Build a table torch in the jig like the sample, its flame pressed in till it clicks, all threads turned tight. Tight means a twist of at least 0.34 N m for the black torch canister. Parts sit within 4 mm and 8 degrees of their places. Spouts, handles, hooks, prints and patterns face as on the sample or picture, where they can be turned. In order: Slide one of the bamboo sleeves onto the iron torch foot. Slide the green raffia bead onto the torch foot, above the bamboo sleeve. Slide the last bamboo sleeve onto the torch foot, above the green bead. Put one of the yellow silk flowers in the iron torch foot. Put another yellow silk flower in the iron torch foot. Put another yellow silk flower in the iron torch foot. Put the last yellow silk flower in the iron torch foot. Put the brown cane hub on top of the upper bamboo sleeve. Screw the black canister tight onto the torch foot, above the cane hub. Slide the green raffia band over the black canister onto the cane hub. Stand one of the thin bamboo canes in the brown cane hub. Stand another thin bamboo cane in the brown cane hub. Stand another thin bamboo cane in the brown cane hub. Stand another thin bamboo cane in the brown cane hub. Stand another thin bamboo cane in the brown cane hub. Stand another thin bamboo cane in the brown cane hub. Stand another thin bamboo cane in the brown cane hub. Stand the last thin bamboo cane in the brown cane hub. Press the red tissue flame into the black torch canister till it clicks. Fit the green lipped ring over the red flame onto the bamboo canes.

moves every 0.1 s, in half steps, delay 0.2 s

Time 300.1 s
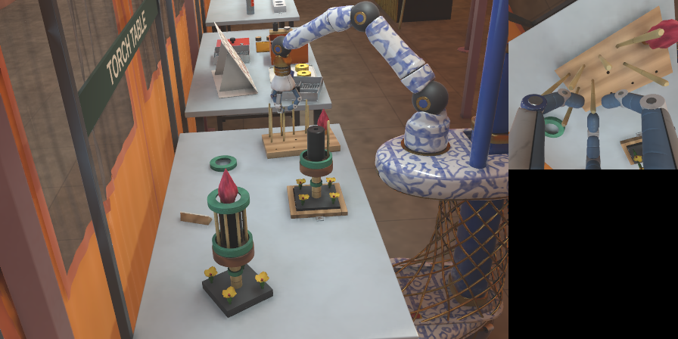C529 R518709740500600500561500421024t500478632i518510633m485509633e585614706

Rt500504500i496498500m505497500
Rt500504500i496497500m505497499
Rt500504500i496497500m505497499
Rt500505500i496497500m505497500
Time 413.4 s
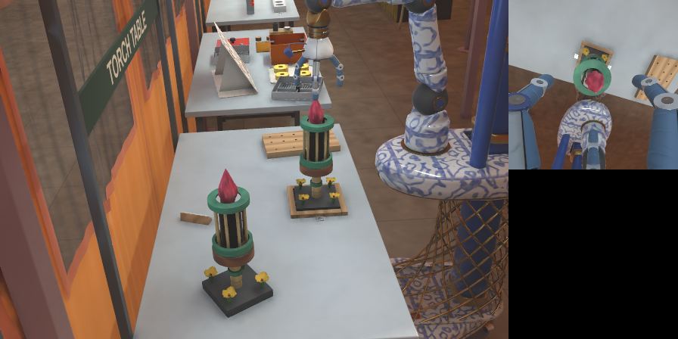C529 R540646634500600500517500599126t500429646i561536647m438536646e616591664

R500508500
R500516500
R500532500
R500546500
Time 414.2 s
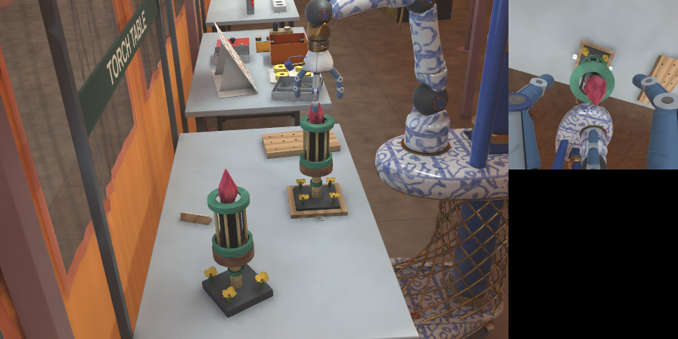C529 R540656634500600500517500599127t500428646i562536647m438536646e617591664

R500550500
R500544500
R500532500
R500522500
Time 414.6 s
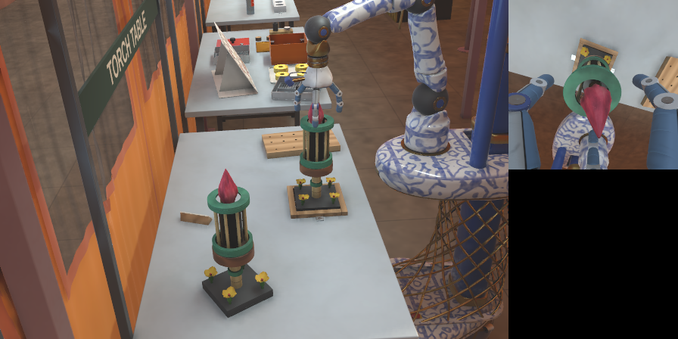C529 R540668634500600500517500599127t500428646i562536647m438536646e615591663

hold
hold
hold
hold
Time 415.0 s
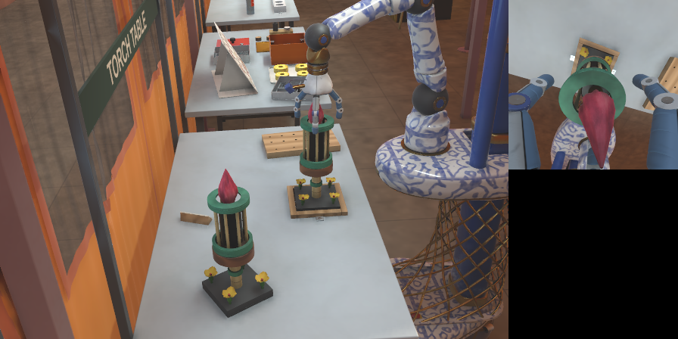C529 R540672634500600500517500599127t500428646i562536647m438536646e615591663

R500500500t500503500i498499500m503498500
Rt500509500i493496500m508495500
Rt500512500i490494500m511494500
Ri491495500m505497500
Rt500505500i496498500m504498500
Rt500494500i498499500m503498500
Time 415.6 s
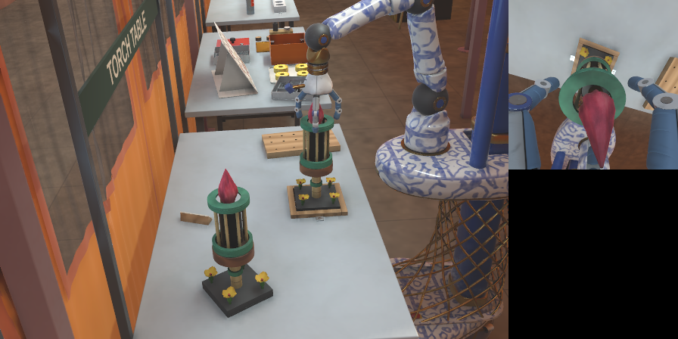C529 R540672634500600500517500599108t500438646i554531647m447531646e615591663

Rt500498501i493496501m509495501
Rt500499500i498499500m501499500
Rt500503500i498499500m501499500
Rt500504500i501501500m497502500
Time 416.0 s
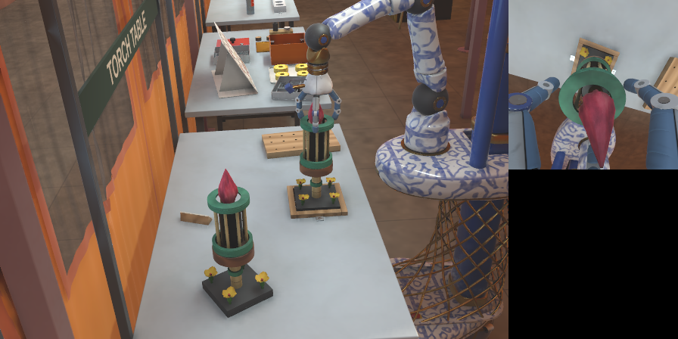C529 R540672634500600500517500599101t500437647i549528647m452528647e615591663

Rt500503500
Rm499501500
hold
hold
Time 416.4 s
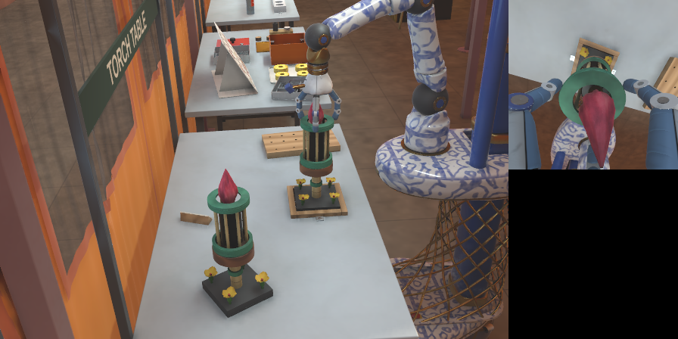C529 R540672634500600500517500599100t500441647i550529647m450529647e615591663

Rt500494500i506503500m495503500
R500498500t500490500i509505500m491505500
R500496500
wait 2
R500498500
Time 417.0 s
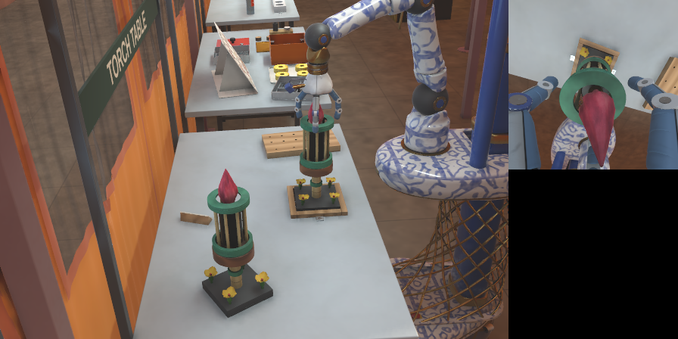C529 R540671634500600500517500599117t500433647i557533647m443533647e615591663

R500496500
R500494500
R500490500
R500482500
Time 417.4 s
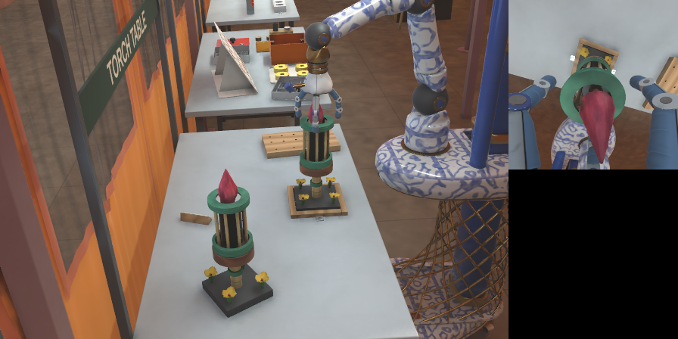C529 R540671634500600500517500599120t500432647i559534647m441534647e615591663

R502466501
R502448501
R500428500
R500416500
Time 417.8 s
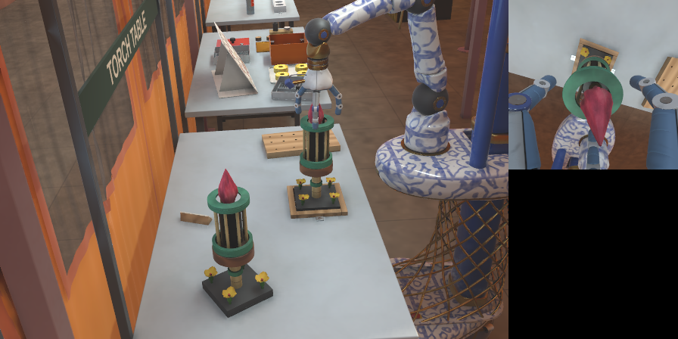C529 R540667634500600500517500599120t500432647i559534647m441534647e616591663

R502410501
R502410501
R500422500
R500440500
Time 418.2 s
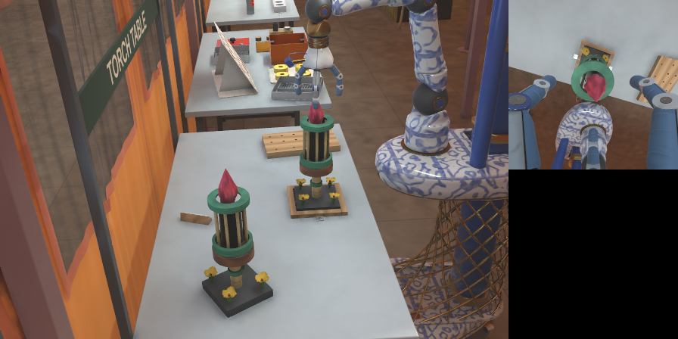C529 R540650634500600500517500599120t500432647i559534647m441534647e617590664

R500458500
R499474502
R499488502
hold
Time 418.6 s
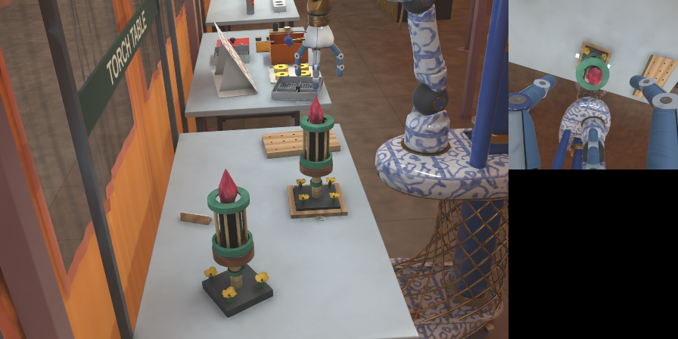C529 R540637634500600500516500599120t500432647i559534647m441534647e615591663

hold
hold
R500510500t500497500i503502500m497502500
R499520502500502500500
R498534503
